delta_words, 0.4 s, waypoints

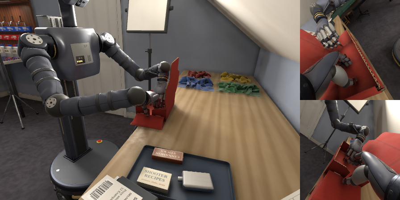R -2 360 751, 15 91 40, 31 -43 85, 54, tips 15 12 127, 21 79 126, 4 83 125, -12 88 122, -27 90 109. L 44 400 889, 1 100 0, 28 0 96, 47, tips 15 -16 124, 21 -77 126, 4 -79 125, -13 -78 122, -28 -80 109. Base. Camera 1177, 0 39 92, 100 0 0

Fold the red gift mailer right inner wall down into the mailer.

R left 3 down 17 near 14 tipnear 17 tipleft 7 open 13t500491497i500509500m500504501r500500500l500500500 L left 1 down 15 away 3 tipaway 2 open 3t499500500i501494500m501501500r500500500l500500500 B500500500
